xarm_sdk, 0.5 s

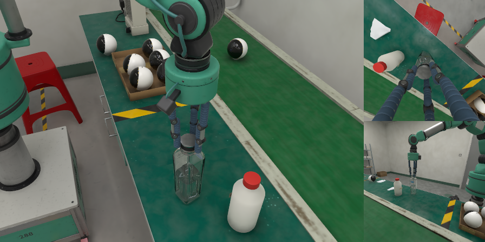R 671 574 211, 0 0 -100, -17 -99 0, 40. Camera 1111 380 689, -70 28 -66, 36 93 1
arm.set_servo_cartesian([671.4, 574.2, 211.4, 180.0, 0.1, -9.5])
arm.set_gripper_position(265)

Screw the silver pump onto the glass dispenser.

arm.set_servo_cartesian([671.3, 573.9, 207.8, 179.6, -0.2, -56.4])
arm.set_gripper_position(7)
